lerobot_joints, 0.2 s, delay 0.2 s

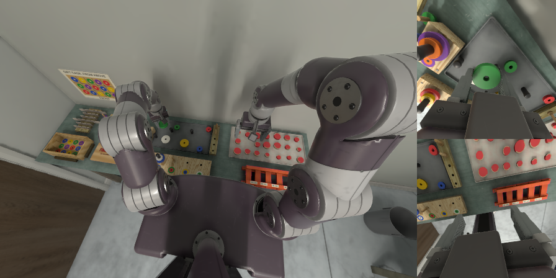R joints -16 10 5 127 0 37 16, 345 -105 319, 0 0 -100, 0 -100 0, 94. L joints 23 40 53 49 0 37 11, 480 364 97, 0 0 -100, 56 -83 0, 53. Torso joints 835. Base. Camera 7 12 872, 47 7 -88, 16 -99 0
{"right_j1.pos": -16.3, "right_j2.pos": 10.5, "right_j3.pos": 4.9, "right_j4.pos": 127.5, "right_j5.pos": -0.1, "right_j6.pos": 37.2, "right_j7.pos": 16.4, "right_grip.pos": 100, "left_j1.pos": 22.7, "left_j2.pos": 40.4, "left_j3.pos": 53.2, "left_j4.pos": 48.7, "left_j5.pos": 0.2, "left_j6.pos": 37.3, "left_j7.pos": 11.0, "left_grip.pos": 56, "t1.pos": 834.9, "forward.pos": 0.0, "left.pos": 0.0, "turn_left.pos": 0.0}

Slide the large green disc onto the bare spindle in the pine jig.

{"right_j1.pos": -16.3, "right_j2.pos": 10.6, "right_j3.pos": 5.1, "right_j4.pos": 127.5, "right_j5.pos": -0.1, "right_j6.pos": 36.9, "right_j7.pos": 16.3, "right_grip.pos": 100, "left_j1.pos": 20.5, "left_j2.pos": 19.3, "left_j3.pos": 66.8, "left_j4.pos": 65.7, "left_j5.pos": -0.2, "left_j6.pos": 28.4, "left_j7.pos": -3.4, "left_grip.pos": 46, "t1.pos": 836.0, "forward.pos": -0.1, "left.pos": 0.1, "turn_left.pos": 0.0}
